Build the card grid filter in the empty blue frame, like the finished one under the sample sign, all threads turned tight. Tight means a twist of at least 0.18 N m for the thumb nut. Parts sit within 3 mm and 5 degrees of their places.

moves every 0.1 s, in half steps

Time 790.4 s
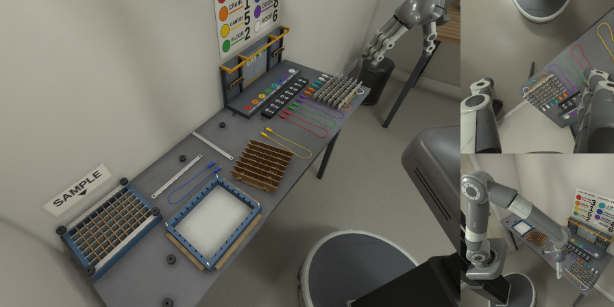C550 R631611437500600500400500494152t500408676i530590678m500590678r470590678e623483358

hold
B501500503
B503500511
B506500522
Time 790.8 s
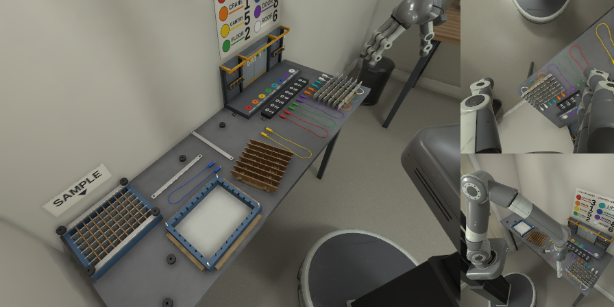C550 R628611438500600500400500492152t500408676i530590678m500590678r470590678e622483358

B509500532
R498500500 B512500541
R498500500 B514501551
B516501559
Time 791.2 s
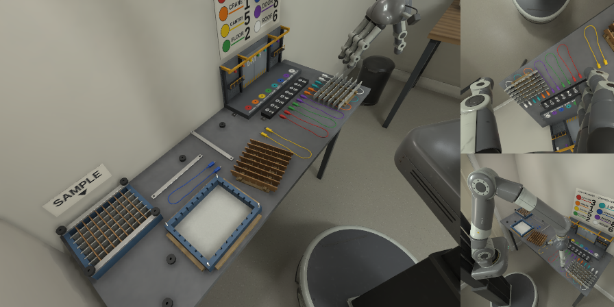C550 R608611441500600500402500478152t500408676i530590678m500590678r470590678e615483361

B518501564
R498500500 B520501569
B521501574
B522502576
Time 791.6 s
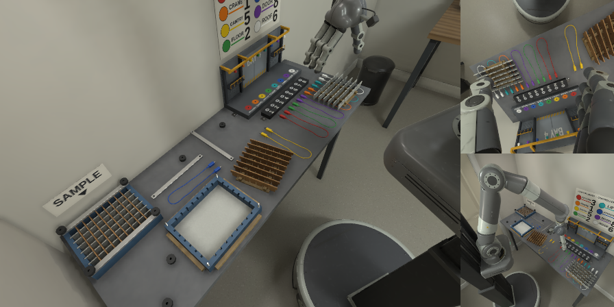C550 R577611441500600500410500457152t500408676i530590678m500590678r470590678e602483364

B522502578
B521502575
B521502572
B520501569
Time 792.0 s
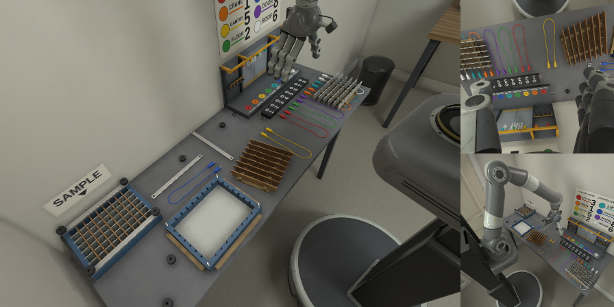C550 R545611432500600500422500437152t500408676i530590678m500590678r470590678e587483364

B518501564
B517501560
B515501552
B512501543
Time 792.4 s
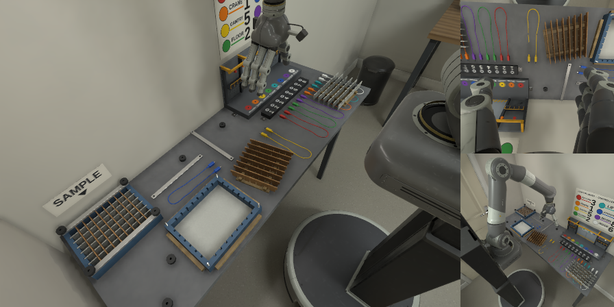C550 R523611422500600500434500425152t500408676i530590678m500590678r470590678e575483361

B509501533
B507501523
R502500502 B504500512
R502500504
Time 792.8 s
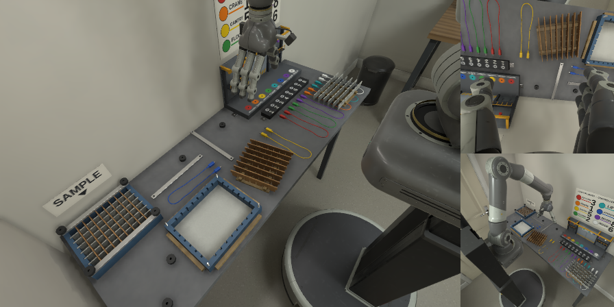C550 R516611418500600500439500421152t500408676i530590678m500590678r470590678e571483359

hold
hold
hold
hold
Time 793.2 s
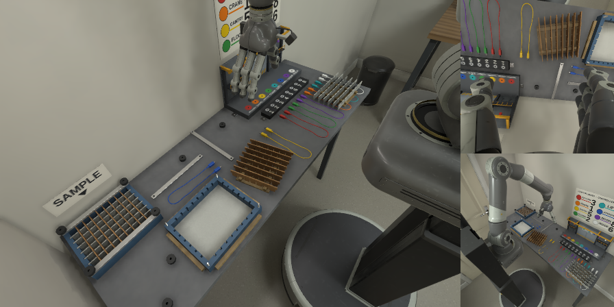C550 R517611418500600500439500421152t500408676i530590678m500590678r470590678e571483360

hold
R508504503500504500500t500503500i500497500m500497500r500497500
R517508509500508500500t500511500i500489500m500489500r500489500
R529514516498512500500t500511500i500488500m500488500r500488500
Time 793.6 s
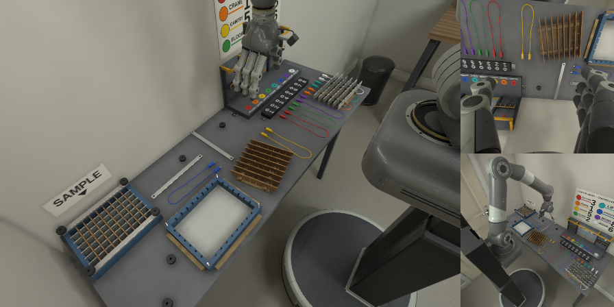C550 R519612419500600500436500423145t500414677i530583679m500583679r470583679e571483360

R540520523498516502500t500510499i500489499m500489499r500489499
R548524528498520502500t500508499i500490499m500490499r500490499
R556526530498524502500t500507500i500489500m500489500r500489500
R563530533498526502500t500506500i500488500m500488500r500488500
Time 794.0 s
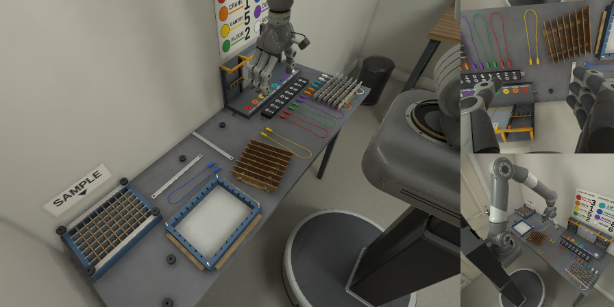C550 R531618425498600498424498435122t500424676i530569678m500569678r470569678e572484364

R565532535498528502500t500507500i500488500m500488500r500488500
R565532535500528502500t500508499i500488500m500488500r500488500
R565532535500528502500t500508499i500488500m500488500r500488500
R567532535500528502500t500509499i500488500m500488500r500488500
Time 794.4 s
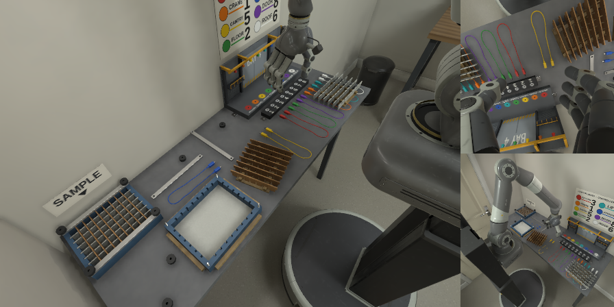C550 R545625434496600498411496454098t500433676i530554678m500554678r470554678e573485370

R567532535498528502500t500510500i500488500m500488500r500488500e496512530
R565532535498528502500t500511500i500488500m500488500r500488500
R565530535500528502500t500511500i500488500m500488500r500488500
R567532537500528502500t500511500i500488500m500488500r500488500
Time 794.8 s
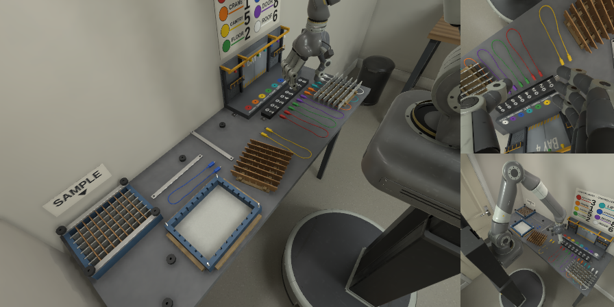C550 R560633442494600498403494475073t500444676i530540678m500540678r470540678e572488378

R567532537500528502500t500511500i500488500m500488500r500488500
R565532535500528502500t500512500i500488500m500488500r500488500
R565532535500528504500t500512500i500488500m500488500r500488500
R565532535502528504500t500512500i500488500m500488500r500488500
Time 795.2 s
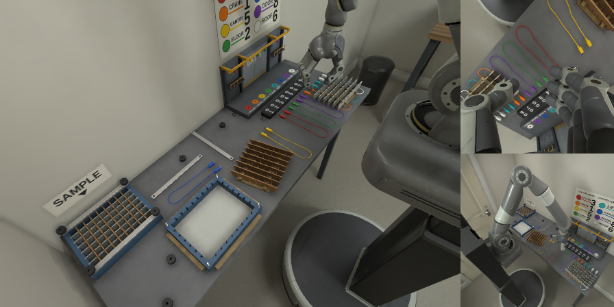C550 R575640450491600499400491497046t500457676i530526678m500526678r470526678e575493389

R567532535502528502500t500512500i500488500m500488500r500488500e510522545
R565530533500528502500t500512500i500489500m500489500r500489500
R563532533500528502500t500512500i500495500m500495500r500495500
R565532535502528502500t500512500i500496500m500496500r500496500
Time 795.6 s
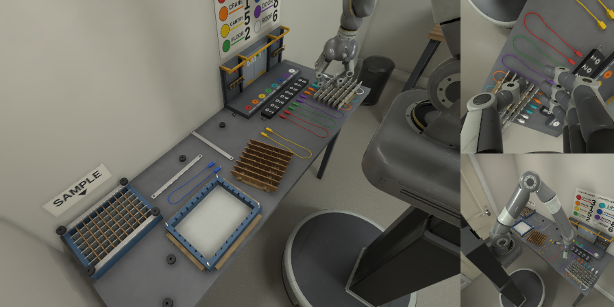C550 R589648458490599501402490519022t500470676i530515678m500515678r470515678e578498400

R567532535502528502500t500512500
R567530535502528502500t500512500
R565530535502528502500t500502499i500497499m500497499r500497499
R565532535502528502500t500508497i500494498m500494498r500494498e527534542
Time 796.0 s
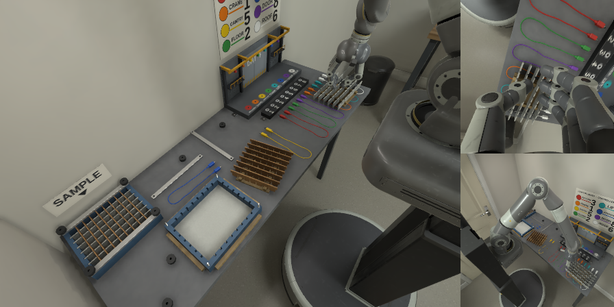C550 R604655466489599504409488540009t500480676i530513678m500513678r470513678e585505410

R565532535502528502500t500502500i500499500m500499500r500499500e527536540
R565532535502528504500t500509498i500497499m500497499r500497499e531536540
R565532533504528504500t500513495i500495498m500495498r500495498
R561534531504526502500t500499501i500502501m500502501r500502501
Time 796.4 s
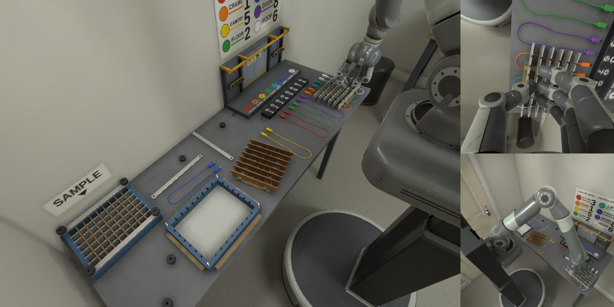C550 R619662474488599508420485558000t500489673i530508676m500509677r470508676e591513420

R552534526502522500500t500497502i500504501m500504501r500504501
R540532521502518500500
R529530516502514500500
R517528509t500499501
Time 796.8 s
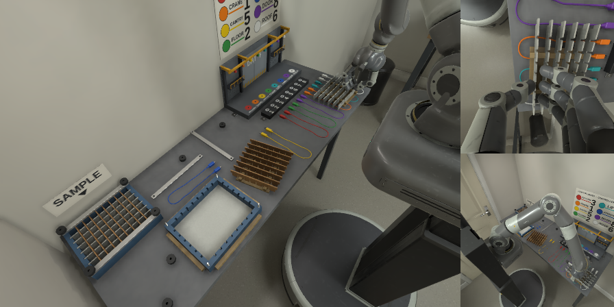C550 R627670478489599510428485568005t500485675i530513678m500513678r470513678e597521426

R504522502502502500500
R498510500
hold
hold
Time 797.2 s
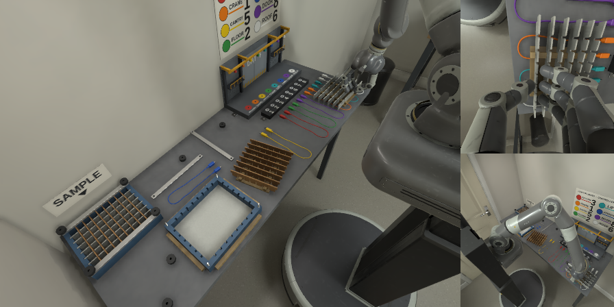C550 R627672478489599511428484568006t500484676i530513678m500513678r470513678e598523427

R500500500
R500502500
R500508500
R498516500
R498520502
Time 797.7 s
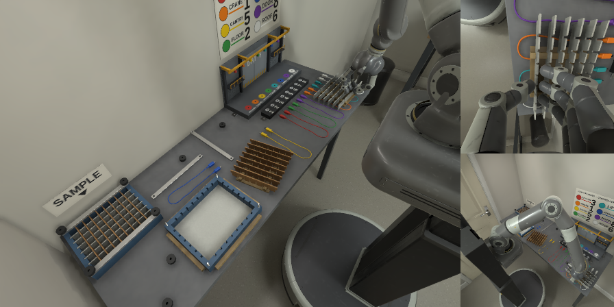C550 R627674478489599511428484568006t500484676i530513678m500513678r470513678e598524428

R498522502500498500500
R498520500
R500514498
R500506500
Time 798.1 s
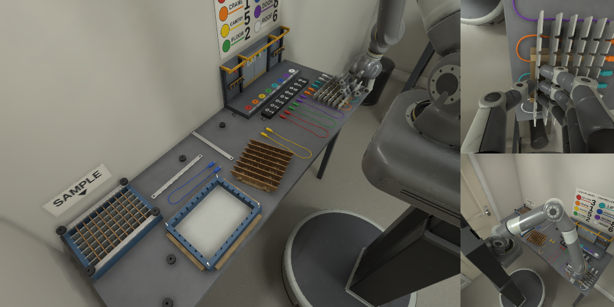C550 R627678479489599511428484567005t500484676i530513678m500513678r470513678e599527430

hold
Ri500501501m500501501r500501501
hold
Rt500501500
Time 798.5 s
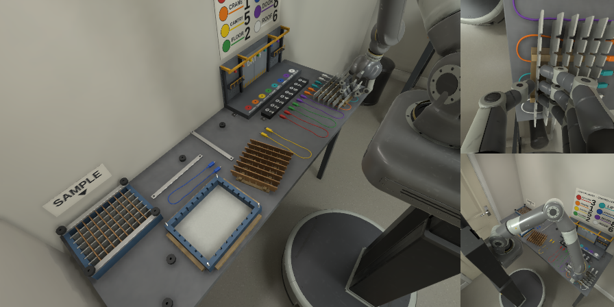C550 R627678479489599511428484567005t500484676i530513678m500513678r470513678e599527430

Rt500505500i500495500m500495500r500495500
hold
Rt500505500i500495500m500495500r500495500
Rt500503498i500499499m500499499r500499499
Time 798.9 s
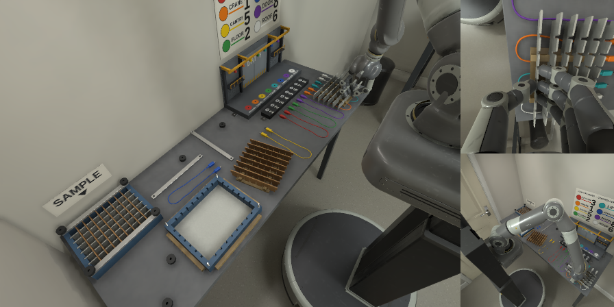C550 R626678479489599511428484567000t500487676i530510679m500510679r470510679e599527430

Rt500508496i500496498m500496498r500497498
Rt500513494i500494497m500494497r500494497
R500494500t500514494i500493497m500493497r500493497
R500484500i500492497m500492497r500493497e490492495
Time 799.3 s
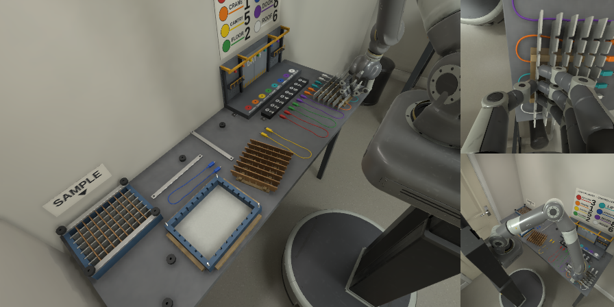C550 R626678479489599511428484567000t500489675i530510678m500510678r470510678e599527430

R502470500t500513494r500492497
R502456498
R500456498
R500468500
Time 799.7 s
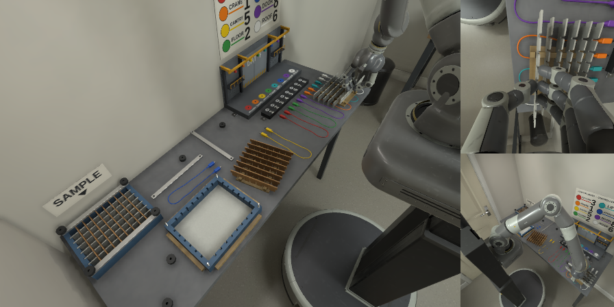C550 R627669478489599511428484567000t500489675i530510678m500510678r470510678e597521426

R498484502
R500494500
hold
hold
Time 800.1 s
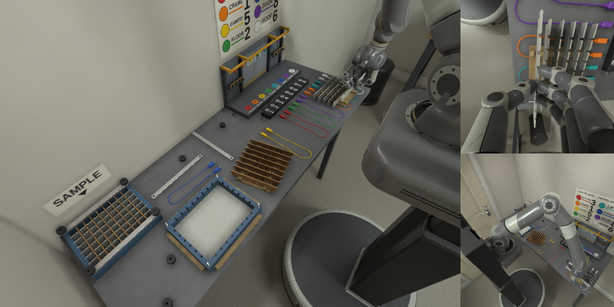C550 R627667479489599511428484567000t500489675i530510678m500510678r470510678e596520425

R500498500
R500488500
R496478496
R472476478
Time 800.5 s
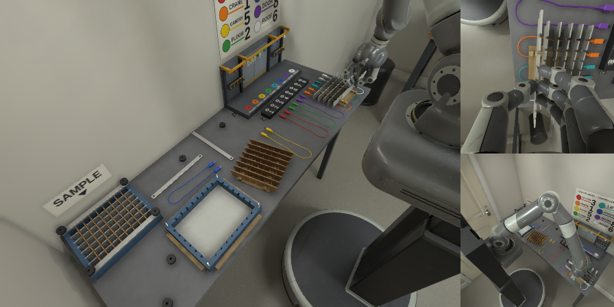C550 R626664478489599511428484567000t500489675i530510678m500510678r470510678e596518424

R447480458
R429488443e459464465
R421496434498500500500
R416500430
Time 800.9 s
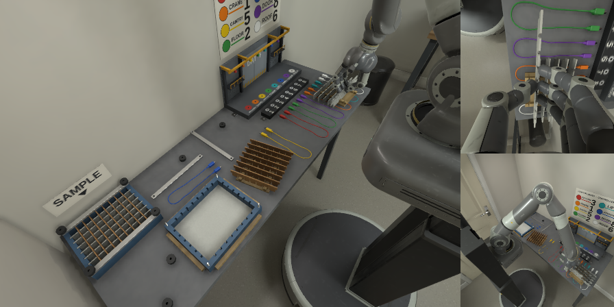C550 R609662464489599511428485567000t500489675i530510678m500510678r470510678e588510416

R417500432
R417500432498500498500
R414500430498498498500
R414500430e465478461
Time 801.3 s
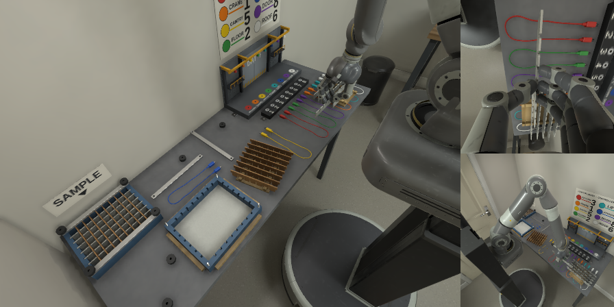C550 R590662449490599510427486567000t500489675i530510678m500510678r470510678e581503407

R417500432e467482462
R417502432e469484464
R417502432498498500500
R416500430
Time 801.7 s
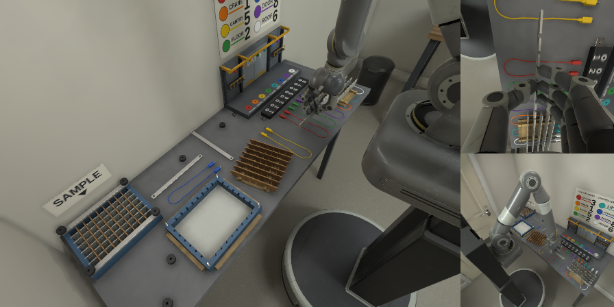C550 R572662434490599509427486566000t500489675i530510678m500510678r470510678e574500399

R416500430
R417500432
R417500432
R417500432
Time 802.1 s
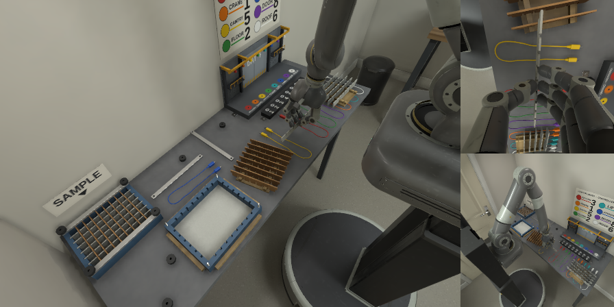C550 R553662418490599509427486566000t500489675i530510678m500510678r470510678e566497390

R416500430498500500500
R417500432498498500500
R419500436e496500498
R419500434e505504516
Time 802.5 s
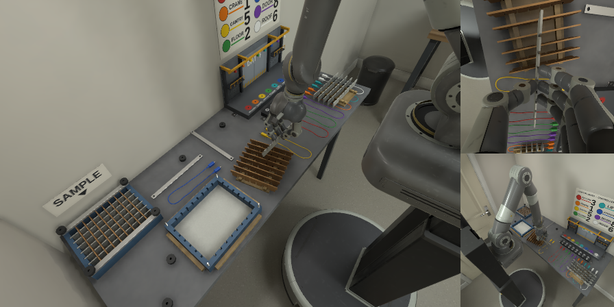C550 R534662403490599509426487566000t500489675i530510678m500510678r470510678e561497384

R417498434e495510510
R417500432e480512498
R416500430498498500500e469516490
R416500430e465518487
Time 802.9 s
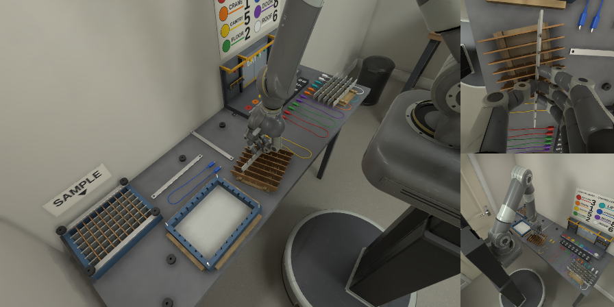C550 R515662387490599508426487566000t500489675i530510678m500510678r470510678e557500384

R417500432e463520485
R415498432e463522483
R414498430498500500500e461524483
R417500432
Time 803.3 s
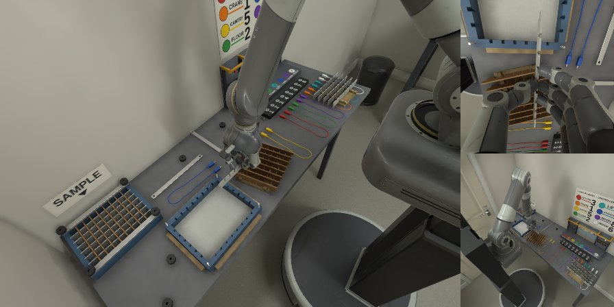C550 R497662372491599507426488566000t500489675i530510678m500510678r470510678e548505381

R417500434
R417500432
R416500430500498502500
R417500432e456536469
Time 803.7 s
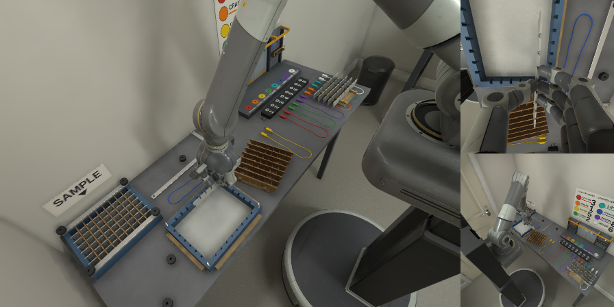C550 R478662356491599507425488565000t500489675i530510678m500510678r470510678e538513376

R419500434498498500500e457538467
R431510443e460542473
R448522456
R472526478
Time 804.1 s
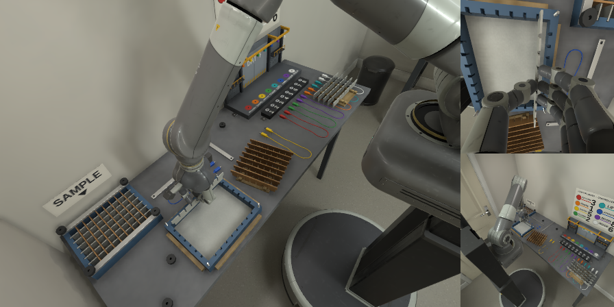C550 R464665345492599506425489565000t500489675i530510678m500510678r470510678e529522371

R492526495
R500516500
hold
hold
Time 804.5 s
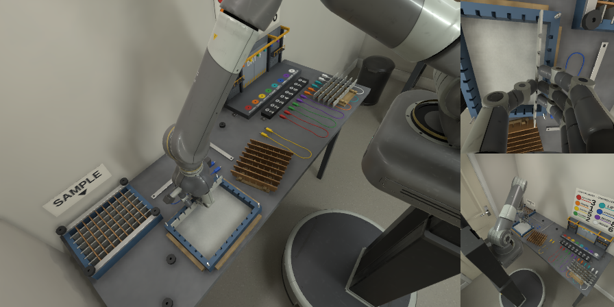C550 R463668344491599506425489565000t500489675i530510678m500510678r470510678e527525370

hold
hold
R500508500502500500500
R500516500
R500518498502502498500
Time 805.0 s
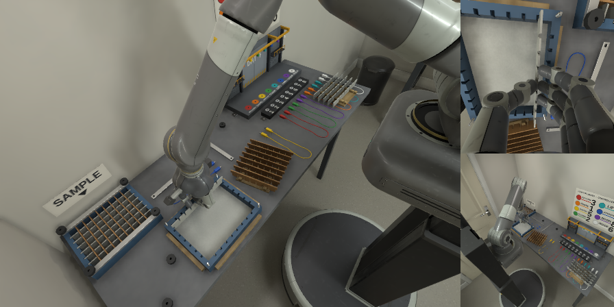C550 R463670344491599507425488565000t500489675i530510678m500510678r470510678e526526369

R502518500
R502518500500500500500
R500518500
R500518500
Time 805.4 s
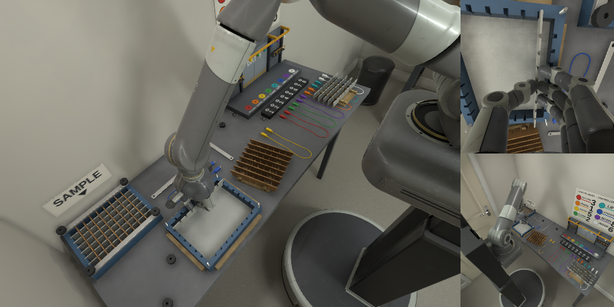C550 R464674344492599508425489565000t500489675i530510678m500510678r470510678e525529368

R500518500
R500516500
R502514502
R500510502
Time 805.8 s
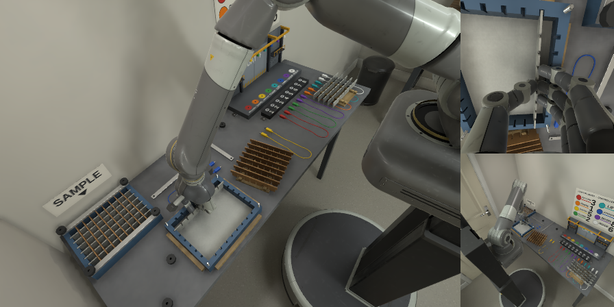C550 R464678344492599508425489565000t500489675i530510678m500510678r470510678e523531368

hold
hold
Rt500508496i500495498m500495498r500496498
Rt500502499i500499499m500499499r500499499
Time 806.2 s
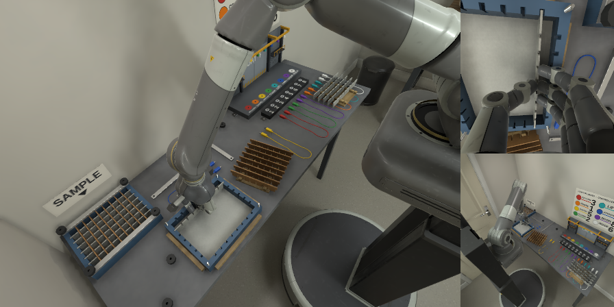C550 R464678344492599508425489565000t500488676i530510678m500510678r470510678e523532368

Rt500499500i500501500m500501500r500501500
Rt500498500i500503500m500503500r500503500
Rt500497500i500504500m500504500r500504500
Rt500495500i500506500m500506500r500506500
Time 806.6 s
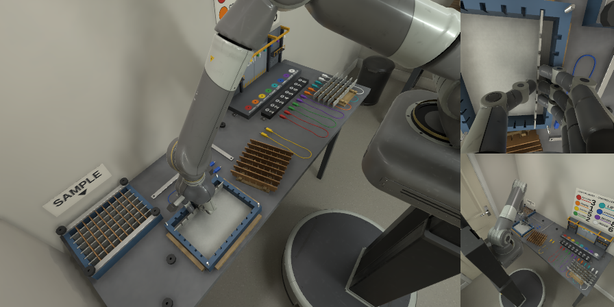C550 R464678344492599508425489565003t500486676i530512678m500512677r470512677e523532368

Ri500507500m500506500r500506500
Ri500507501m500507501r500506501
Ri500507501r500506501
Rm500506502r500506502
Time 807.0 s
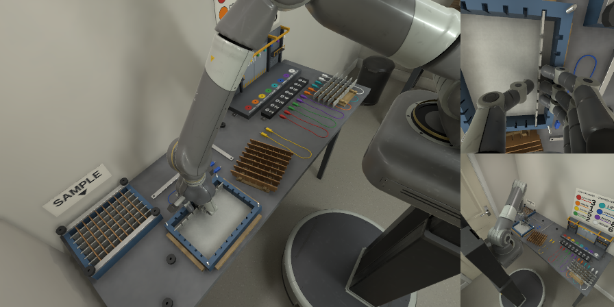C550 R464678344492599508425489565010t500482676i530515677m500515677r470515677e523532368

Ri500506502
hold
Rm500506502r500505502
Rr500505502
R496502504i500505502
R496498504i500503501m500503501r500503501
R496488504t500504499i500499500m500499500r500499500
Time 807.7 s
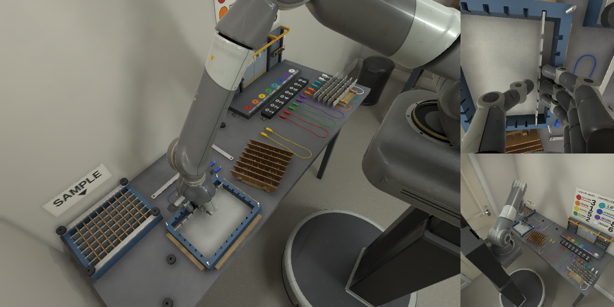C550 R464677344492599508425489565012t500482676i530517678m500517678r470517678e523531368

R500474506t500509497i500497499m500496499r500496499
R511454511t500514494i500493497m500493497r500493497
R526446522t500512495i500493498m500493498r500493498e533450513
R551464542t500495502i500503501m500503501r500502501e538448519
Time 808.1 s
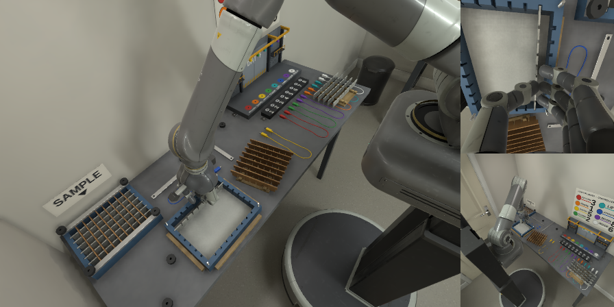C550 R468668348491599508425488565000t500493672i530511676m500512676r470511676e528523370

R571486563t500496502i500503501m500501501r500502501e540454529
R578496570t500493503i500504502m500503501r500504502
R580498570500502500500t500501500i500499500m500499500r500499500
R581500568t500506498i500496499m500497499r500497499
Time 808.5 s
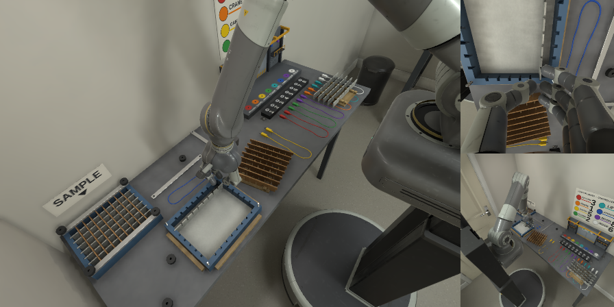C550 R485667363491599508426488566003t500488674i530514677m500514677r470513677e537514376

R581500568t500509496i500495498m500495498r500495498
R580500570t500496502i500500501m500500501r500501501
R579500568502500500500t500493503e533474513
R579500568e531474508
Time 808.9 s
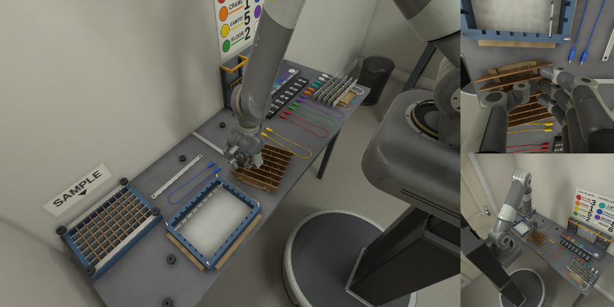C550 R503667379490599508426487566003t500487675i530513678m500513678r470513678e546507381

R579500568e529480512
R580500570e527482512
R573500565500502500500e523486508
R560500550e516490505
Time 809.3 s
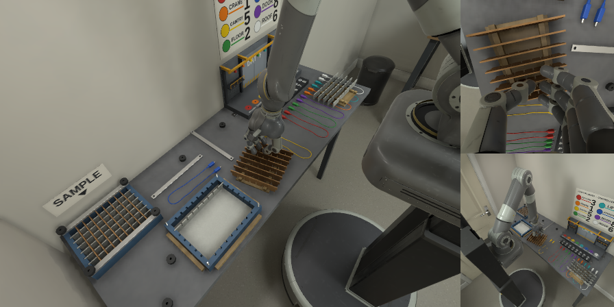C550 R520667394490599508426487566005t500485676i530513678m500514678r470513678e552503383

R547500538e506494496
R541502535e490496479
R545502537e471500456
R552500546e473504460
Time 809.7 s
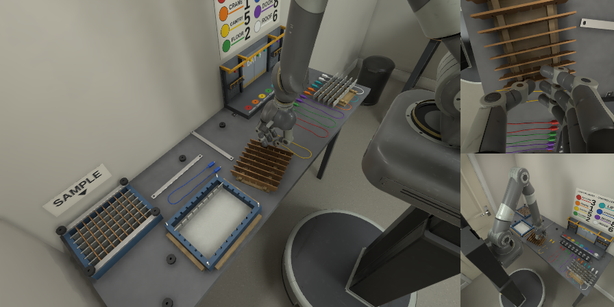C550 R530667402490599508426487566005t500485676i530513678m500514678r470513678e550502378

R558498554e489506489
R571500561e503506518
R577500568502502500500e513506535
R579500568e521506544
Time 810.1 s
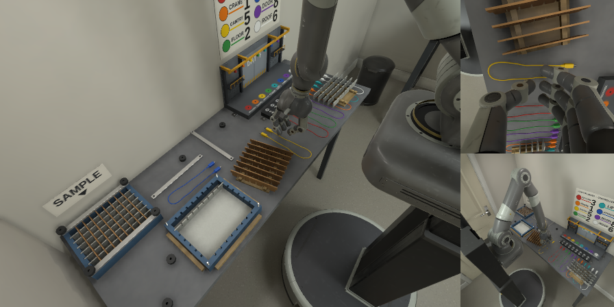C550 R546667416490599509427487567005t500485676i530513678m500514678r470513678e550503381

R579500568e528506550
R580500570
R580500570502500500500
R579500568
